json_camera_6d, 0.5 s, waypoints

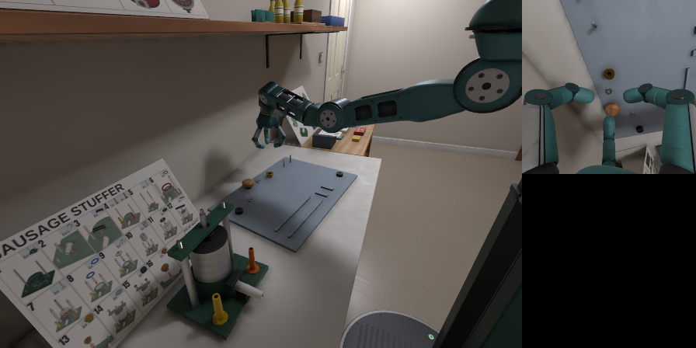R 32 -115 1068, 4 88 47, 13 46 -88, 46, tips 0 -32 137, 27 16 137, -27 16 136. Base. Camera 1414, -5 -88 -47
{"arm": {"position": [0.032, -0.115, 1.068], "rotation": [0.991, -0.097, 0.094, 0.128, 0.462, -0.878], "gripper": 0.046, "thumb": [0.000, -0.032, 0.137], "index": [0.027, 0.016, 0.137], "middle": [-0.027, 0.016, 0.136]}, "base": [0.000, 0.000, 0.000]}

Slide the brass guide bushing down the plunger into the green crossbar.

{"arm": {"position": [0.038, -0.020, 1.119], "rotation": [0.992, -0.100, 0.083, 0.120, 0.467, -0.876], "gripper": 0.046, "thumb": [0.000, -0.032, 0.136], "index": [0.026, 0.015, 0.136], "middle": [-0.027, 0.015, 0.136]}, "base": [0.000, 0.000, 0.000]}
